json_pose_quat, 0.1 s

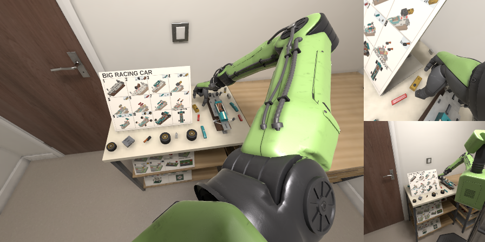R 495 -471 78, -2 22 -98, 100 -7 -4, 43, tips 15 6 124, 15 87 126, 6 43 74, -10 40 67. Base. Head -38 52. Camera 109 -46 609, 49 -38 -79, -61 -79 0
{"arm": {"position": [0.495, -0.471, 0.078], "rotation": [0.088, -0.728, -0.676, -0.068], "gripper": 0.043, "thumb": [0.015, 0.006, 0.124], "index": [0.015, 0.087, 0.126], "middle": [0.006, 0.043, 0.074], "ring": [-0.010, 0.040, 0.067]}, "base": [0.000, 0.000, 0.000], "head": [-0.662, 0.909]}

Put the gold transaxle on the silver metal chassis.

{"arm": {"position": [0.500, -0.465, 0.075], "rotation": [0.082, -0.769, -0.628, -0.090], "gripper": 0.044, "ring": [-0.010, 0.040, 0.066]}}
